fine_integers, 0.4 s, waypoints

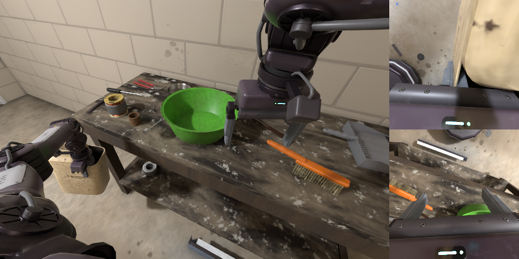R 405 32 1171, 7 2 -100, -40 92 -1, 110. L 318 712 712, -16 13 -98, 84 53 -7, 3. Head 26 41. Camera 131 42 1411, 67 32 -67, 44 -90 0
40519,3214,117067,-6297,30048,59,11000,31759,71225,71178,-14288,-25652,-499,339,4518,7226

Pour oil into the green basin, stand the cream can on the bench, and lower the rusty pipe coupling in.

42721,3761,115673,-10513,28224,178,11000,29928,76822,75226,-17595,-22840,-1207,0,4521,7241
